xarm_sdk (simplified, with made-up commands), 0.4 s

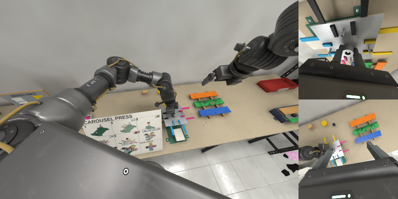R 571 -154 404, 44 10 -89, 37 -93 8, 110. L 520 -12 107, 5 -34 -94, 99 12 1, 31. Base. Head 20 52. Camera 122 26 726, 58 21 -79, 34 -94 0
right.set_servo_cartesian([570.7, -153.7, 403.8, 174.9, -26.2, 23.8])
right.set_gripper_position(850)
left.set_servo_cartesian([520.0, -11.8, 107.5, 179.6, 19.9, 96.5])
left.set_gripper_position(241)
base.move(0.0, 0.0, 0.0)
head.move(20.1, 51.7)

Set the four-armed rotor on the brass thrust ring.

right.set_servo_cartesian([570.4, -153.6, 404.1, 174.9, -26.3, 23.8])
left.set_servo_cartesian([519.1, -11.8, 89.9, 179.7, 20.1, 96.5])
left.set_gripper_position(1)
head.move(19.9, 51.7)
